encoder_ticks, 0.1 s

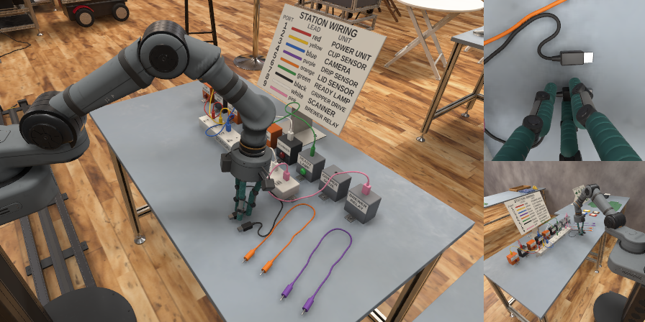R joints 25 4 53 85 -19 57 -166, 544 -269 16, -13 1 -99, -81 -58 10, 21. Torso joints 755. Base. Camera 180 -791 694, 45 65 -62, 82 -57 0
2327,2093,2646,3019,1827,2698,155,21,755,0,0,2048

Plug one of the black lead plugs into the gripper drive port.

2329,2092,2626,3027,1822,2713,149,0,755,0,0,2048
